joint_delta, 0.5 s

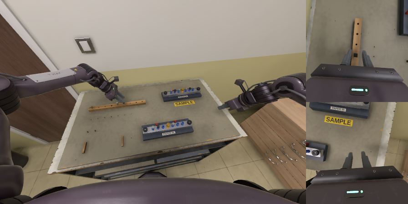R joints 90 90 -92 106 -63 2 -97, 486 -422 146, 39 17 -91, 39 -92 0, 27. L joints 99 39 -122 71 -43 36 -128, 614 194 90, 7 -50 -86, -99 -15 0, 32. Torso joints 796. Base. Head -2 50. Camera 134 -3 623, 64 -2 -77, -3 -100 0

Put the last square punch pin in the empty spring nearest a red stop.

L493496497488505502497500 B500500500
